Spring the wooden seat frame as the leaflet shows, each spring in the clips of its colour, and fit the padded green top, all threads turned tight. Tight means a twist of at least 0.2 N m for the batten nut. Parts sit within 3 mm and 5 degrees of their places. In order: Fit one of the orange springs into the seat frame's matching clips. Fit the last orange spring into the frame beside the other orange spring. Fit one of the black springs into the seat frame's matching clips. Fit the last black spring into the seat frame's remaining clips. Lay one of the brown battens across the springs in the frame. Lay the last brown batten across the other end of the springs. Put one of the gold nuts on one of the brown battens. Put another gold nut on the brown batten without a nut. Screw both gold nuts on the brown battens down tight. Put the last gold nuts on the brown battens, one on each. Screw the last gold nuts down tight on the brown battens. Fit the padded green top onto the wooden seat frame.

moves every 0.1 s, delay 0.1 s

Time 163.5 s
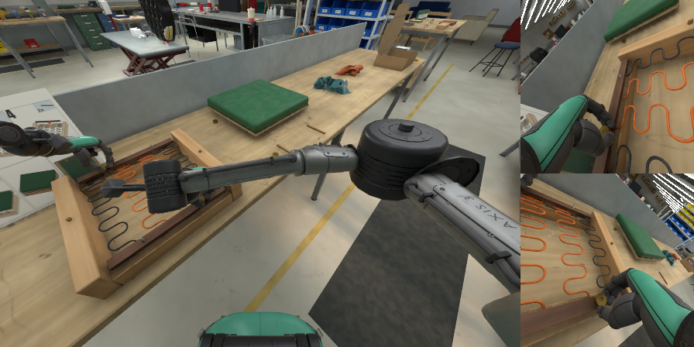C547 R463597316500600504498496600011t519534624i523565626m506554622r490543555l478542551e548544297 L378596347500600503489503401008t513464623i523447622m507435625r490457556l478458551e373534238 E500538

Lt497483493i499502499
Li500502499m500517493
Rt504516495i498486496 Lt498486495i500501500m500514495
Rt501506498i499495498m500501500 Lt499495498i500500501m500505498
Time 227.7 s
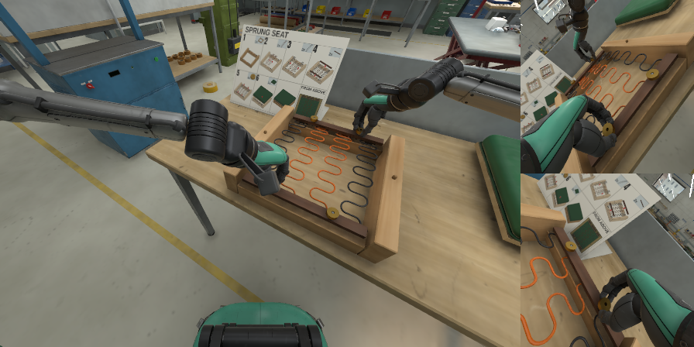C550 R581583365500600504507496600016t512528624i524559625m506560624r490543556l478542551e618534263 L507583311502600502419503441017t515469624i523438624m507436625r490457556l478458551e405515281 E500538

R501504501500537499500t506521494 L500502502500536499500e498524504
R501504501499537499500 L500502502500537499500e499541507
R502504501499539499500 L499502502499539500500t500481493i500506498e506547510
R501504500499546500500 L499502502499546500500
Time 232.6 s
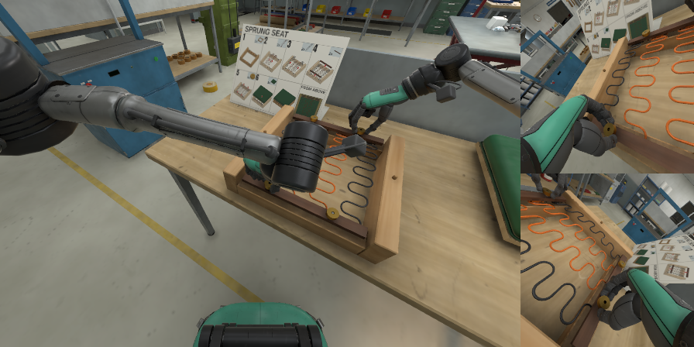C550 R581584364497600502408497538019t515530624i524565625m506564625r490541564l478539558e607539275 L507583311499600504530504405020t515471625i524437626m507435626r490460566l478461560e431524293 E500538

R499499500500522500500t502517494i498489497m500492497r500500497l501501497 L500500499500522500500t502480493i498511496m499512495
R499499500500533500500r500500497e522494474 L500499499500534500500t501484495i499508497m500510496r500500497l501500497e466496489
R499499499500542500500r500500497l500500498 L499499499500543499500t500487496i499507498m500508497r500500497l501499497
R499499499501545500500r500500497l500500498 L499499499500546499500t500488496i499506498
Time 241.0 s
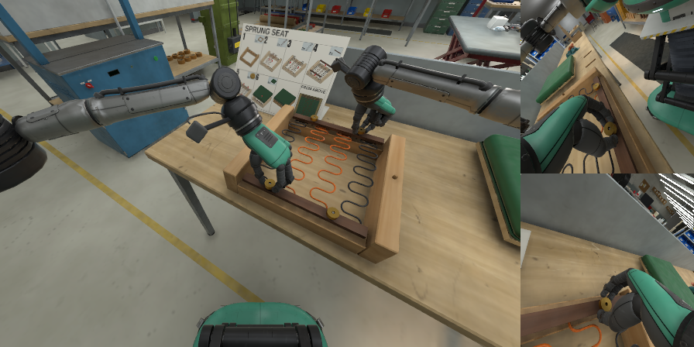C550 R581584365503600502586496552024t514526624i524565625m506566625r490543556l478542551e604532278 L507584312503600499406503535023t517472625i524434625m506433626r490457556l478458551e409535285 E500538

R501500498500454500500 L500499497500454500500i500498500
R501500499500456501500t500499500i500502500r500498502l500499502 L500499499500456499500r500501502l500501501
R501500499499459501500r500499504l501498505e520499475 L501499499500459499500t499501500i499500500r500502506l500502503
R500500499500461500500t501501500r500497505l500499504 L501499498500460500500r500502504l500502505
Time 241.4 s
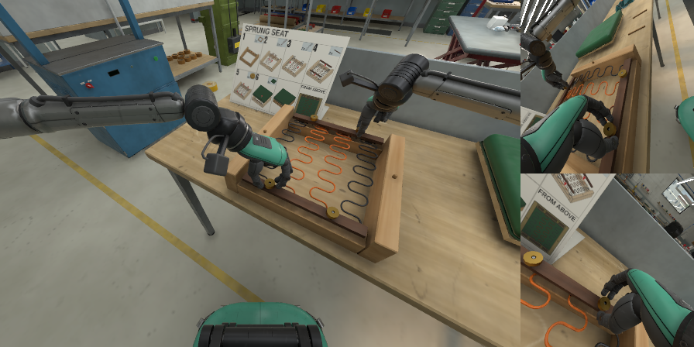C550 R581584364501600503538497592028t514525624i524567625m506568625r490541558l478540552e615532266 L507583311503600501404503472027t516474625i524432625m506432626r490458558l478459552e401527280 E500538

R501499500500460501500m501500500r500499506l500499503 L500499499500459501500r500502506l501501503e504492502
R501500499500458501500r500500504l501498503 L501500500500457500500r500501505l501501505
R502500500500457501500r500500504l501498503 L501500501500456500500
R502499501500457501500 L501499501500455500500l501501504e529497517
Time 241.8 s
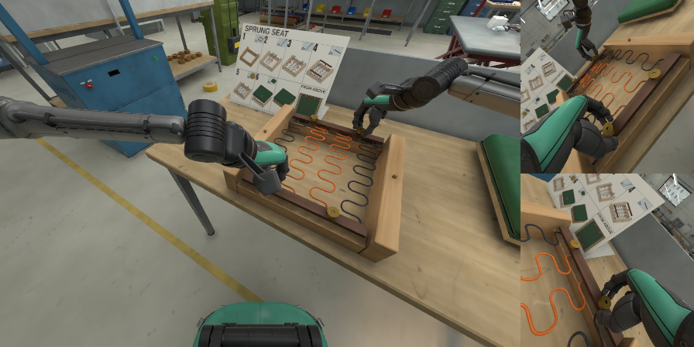C550 R581583364500600503479497598028t515525624i524568625m506568625r490540564l479538557e619533261 L507583311502600502437503422028t516475625i523432625m506432626r490460565l478461558e405524282 E500538

R501499501500456501500r500500502l500500502 L501499500500455501500r500500501
R501499501500454501500 L501499500500453501500r500500501
R501500501500453501500 L501500501500453501500e548497519
R500500501501457501500l501501501 L501500501500456501500
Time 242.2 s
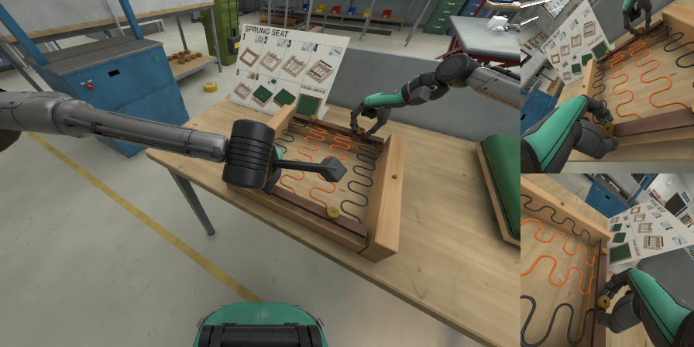C550 R581583364498600502430497571028t515525624i524568625m507568625r490540566l478538559e616536265 L507583311501600503490503401028t516475625i523432625m506432626r490460566l479461560e416524289 E500538

R499499501501464501500 L500500501500463502500
R499500499500478500500 L500501499499478502500
L500500499500492501500
hold
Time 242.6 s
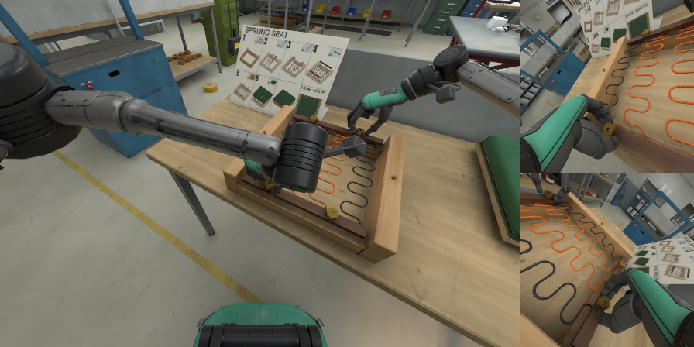C550 R581584364496600501406496535028t515525624i524568625m507568625r490540566l479539560e606538276 L507584311499600504533504406028t516475625i523432625m506432626r490460566l479461560e431525293 E500538

hold
hold
hold
Rt500504500i500496500m500495500 Lt499494500i500504500m500506500
R501499500i500491500
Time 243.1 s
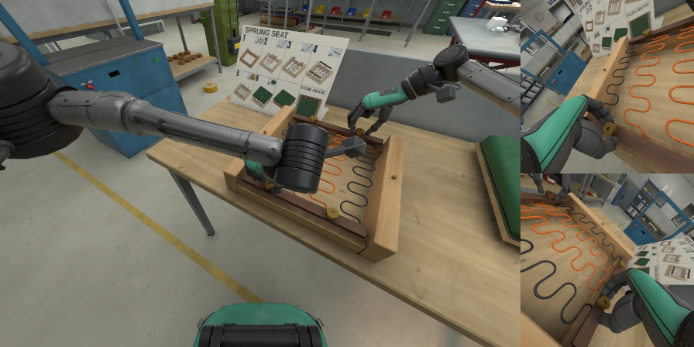C550 R581584364496600501407496535028t515525624i524568625m507568625r490540566l479539560e606538276 L507584311499600504533504406028t516475625i523432625m506432626r490460566l479461560e431525294 E500538

Rt500504500i500496500m500495500 Lt500494500i500505500m500506500
R500500500501501500500t500504500i500501500m500495500 L500500500500501500500t500500499i500505500m500500499
R500500500500503500500t500502499i499497499m500498499 L500500500500503500500t500495499i500501500m500503499
R500500500500506500500t501510497i499493498m499496498r500500498l500500498 L500500499500506500500t501486496i499504498m500507497r500500498l500499498
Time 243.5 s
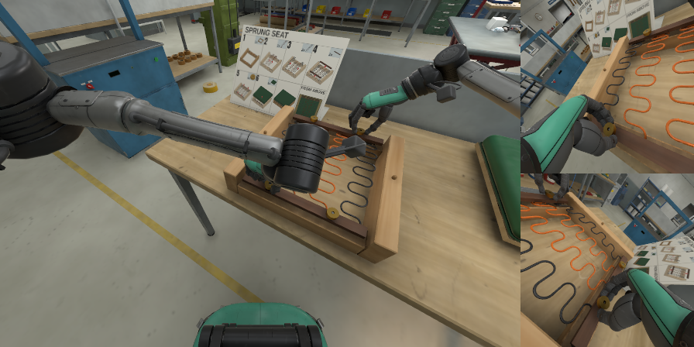C550 R581584365496600502407496536020t515529625i524565625m507563626r490540566l479539560e607538275 L507584311499600504532504405021t515472625i524437626m506435626r490460566l479461560e431525293 E500538

R500500499500513500500t502515496i499490498m499494497r500500497l500500497 L500499499500513500500t502479494i499507497m500511496r500500497l500500497
R500500499500522500500e519495480 L500499500500522500500t501484495i499507498m500509497l501500497
R500500499500533499500t502514496m500494498r500500497l501501497 L500499500500533499500r500500497l501500497e466496490
R500500499500542499500t502514496r500500497 L499499499500542499500t501483494i499507498r500500497
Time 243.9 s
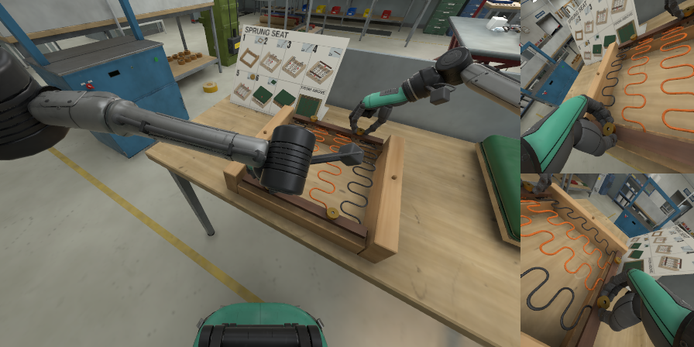C550 R581584365497600502415496553017t514530624i524563625m506562625r490540563l479539557e611538271 L507584311499600504514504401018t515469624i524437625m506436626r490460563l479461557e426525292 E500538

R500500498500545500500i498491497l501501498 L499499499500545499500m499509496l500500498e457501481
R499500499500544501500t503516495i498490497m500493497r500500497l500500498 L500499500500545500500t501484495r500500497l500500498
R499500499500543501500t504518494i498489496m500491496l500500498 L500499500500544500500t501482495i499508498m500510496l500500498
R499500499500543500500t504520493i498489496r500501497l500500498 L499500500500543499500t501479493i499509497m500510496r500499497l500499498e474501483
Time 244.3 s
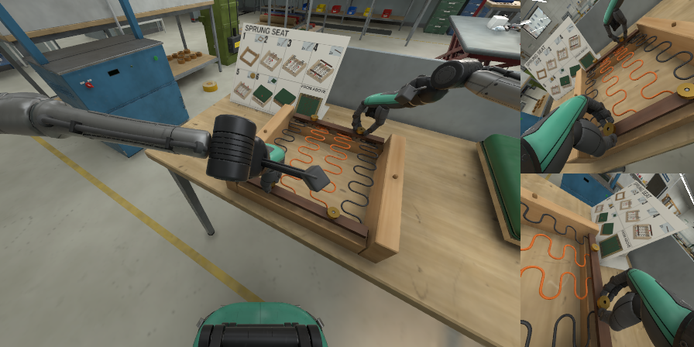C550 R581583364499600503461497592017t514530624i524563625m506562625r490540560l479540554e618534261 L507583311501600503453503412018t516469624i524436625m506437625r490460560l479461554e409524285 E500538

R499500500500543499500l500501498 L499500500500543499500t501478493m500511496l500499498e482495487
R499500500500541499500r500501498 L500499500500541499500r500499498
R499500500500540500500 L500499500500539499500i498509497r500499498l500499499
R499500501500540500500e483496523 L500499501500540499500
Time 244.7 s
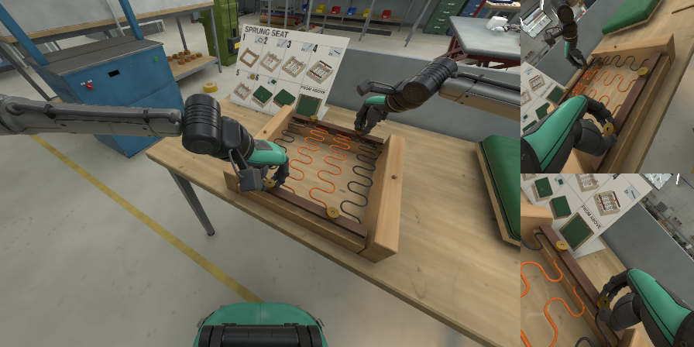C550 R581584364500600504521496598016t514531624i524563625m507562625r490541557l479541552e617532263 L507584311502600502411503455017t515469624i524437625m506437626r490459558l479460552e401524280 E500538

R499500501499541499500t505519494r499501499l500501499 L500500501500541499500e508532508
R499499501499543499500 L500500501500543499500t501478492r499498499l500499499
R499499502499546499500 L500500501500547500500
R499499502500546499500 L500500500500548500500
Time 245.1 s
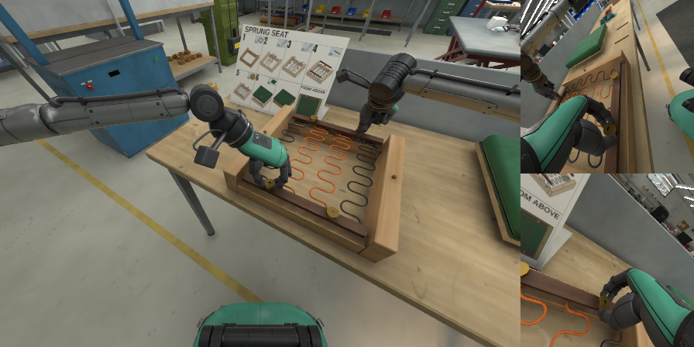C550 R581584364502600503572497570017t514530624i524562625m507561625r490542556l478542551e609531273 L507584312503600500401503512017t516469624i524436625m506437626r490458556l478459551e404534283 E500538

R499499502500542499500e464500528 L501500500499543500500
R499499501499533500500 L501500500499533500500
R500499501499518500500 L500499499500517500500
Rt506521493i498490497m499493497r500501500 L500499499
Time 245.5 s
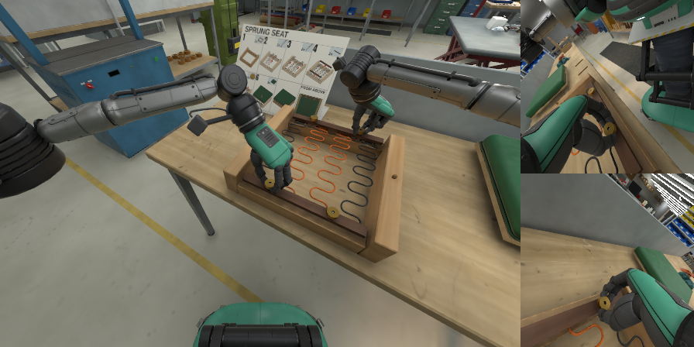C550 R581584364503600502598497519017t513530624i524562625m507561625r490542556l478542551e596532284 L507584312503600497425504566017t516469624i524436625m506437626r490457556l478458551e417539290 E500538

hold
hold
R500499501t504513496i499494498m500496498 Lt500487496i499506498m500506497
R500499502499497500500t501502500i500499500m500499500 L500500499500497500500t500498500i500501500m500501500
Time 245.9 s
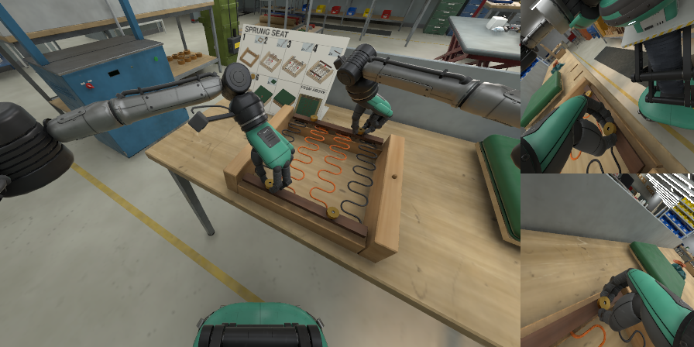C550 R581584364503600501599497514017t513530624i524562625m506561625r490543556l478542551e594532285 L507584312503600498428504569017t516469624i524436625m506437626r490457556l478458551e418539290 E500538

R500499502499488500500t500499500i500501500m500501500 L500500499500488500500t500501500i500499500m500499500
R500499501500478500500t500499500i500502500m500502500 L500499499500478500500t500501500i500498500m500498500e481495492
R500500499500466500500t501499500i500503500m501502500 L500500499500465501500t500501500i500497500m500498500
R500500498499457501500t501498500i500503500m501502500 L500500499500456501500t501501500i500497500m500498500
